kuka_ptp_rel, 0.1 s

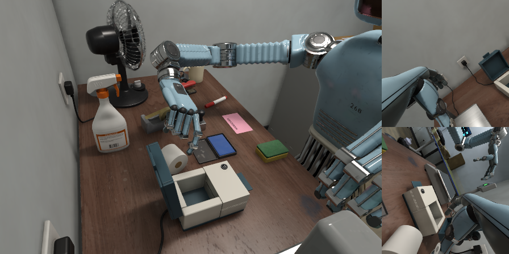R joints 75 53 -38 71 117 -73 -89, 652 -76 148, 40 15 -90, -24 97 5, 61, tips 16 31 128, 17 148 127, 6 69 81, -10 63 72, -21 61 63. L joints 64 86 1 116 79 -98 41, 530 293 354, 0 0 -100, -100 0 0, 108, tips 16 -23 126, 25 -155 127, 6 -155 127, -11 -156 122, -28 -156 103. Torso joints 230. Camera 815 378 572, -32 -72 -62, -93 37 5

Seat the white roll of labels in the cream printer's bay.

R: PTP_REL {A1 -1.70, A2 -1.23, A3 1.08, A4 -3.38, A5 1.48, A6 -1.62, A7 -4.23}
R: GRIP(47.5)
R: SET_index({index_x 0.0, index_y 1.9, index_z 1.0})
L: PTP_REL {A1 -0.13, A2 0.05, A3 0.16, A4 0.03, A5 0.06, A6 0.01, A7 -0.01}
